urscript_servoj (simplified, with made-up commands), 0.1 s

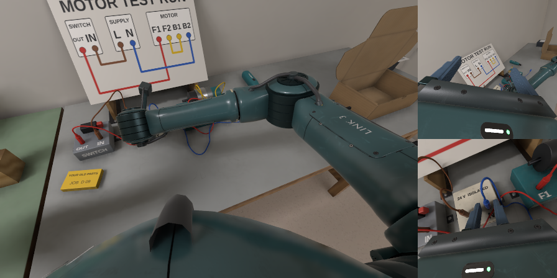R joints 81 -2 -99 86 -149 81 94, 540 103 61, 76 4 -65, 5 -100 0, 27. L joints 53 52 22 139 -97 88 2, 354 256 460, 87 -49 -7, -47 -77 -43, 110. Torso joints 372. Base. Head -9 49. Camera 107 -12 447, 65 -10 -75, -15 -99 0
right: servoj([1.4105, -0.0297, -1.7195, 1.4944, -2.6010, 1.4166, 1.6369])
right: rq_move(191)
left: servoj([0.9211, 0.9139, 0.3810, 2.4230, -1.6897, 1.5426, 0.0406])
left: rq_move(0)
set_torso([0.372])
set_base([0.000, 0.000, 0.0000])
set_head([-0.1486, 0.8503])

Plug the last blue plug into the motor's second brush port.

right: servoj([1.4338, -0.0210, -1.7103, 1.5664, -2.5721, 1.4776, 1.6257])
left: servoj([0.9200, 0.9133, 0.3829, 2.4240, -1.6890, 1.5433, 0.0406])
set_base([0.000, 0.000, -0.0001])
